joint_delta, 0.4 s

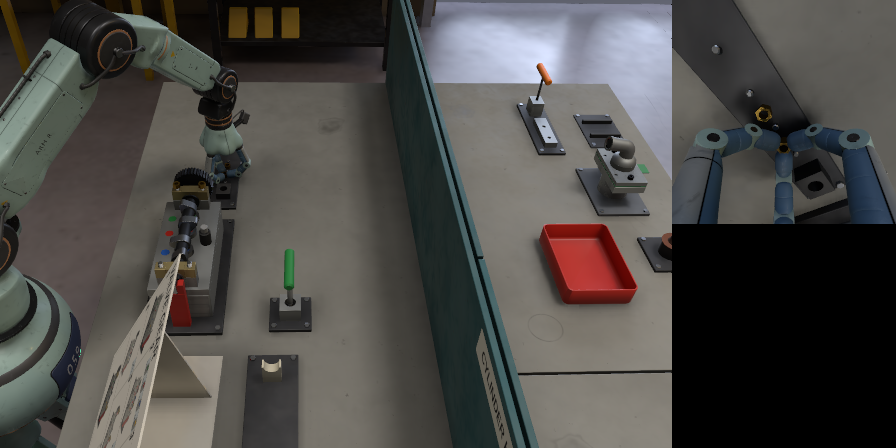R joints -52 43 87 -8 46 121, 332 450 12, 0 0 -100, 45 -89 0, 9, tips 0 -13 132, 11 6 132, -11 6 132. Torso joints 285. Base. Camera 497 -758 977, 6 73 -68, 100 -6 3

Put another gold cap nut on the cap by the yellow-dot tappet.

R505430525506544486491t500502498i496497497m504498498 B500500500
